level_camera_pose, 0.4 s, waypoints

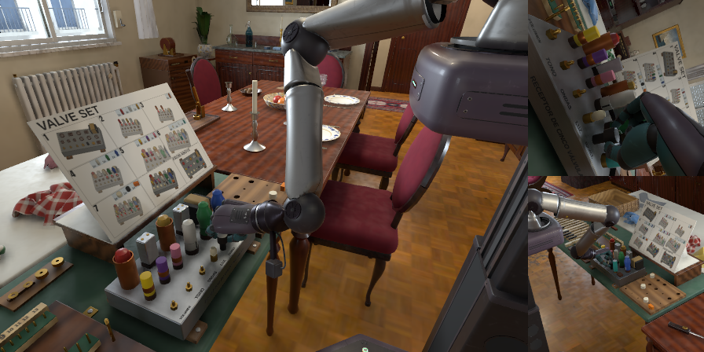R -87 457 529, -26 82 51, -95 -31 0, 10, tips 14 28 124, 15 64 125, 7 44 69, -10 40 61, -21 40 56. Base. Camera 558, 1 49 87, 100 -2 0
R478614382474582551405469500010t500500500i500500500m500500500r500500500l500500500 B500500500

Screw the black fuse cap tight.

R478614382519581555433470567000t502512497i502488497m500500496r500501496l500501498
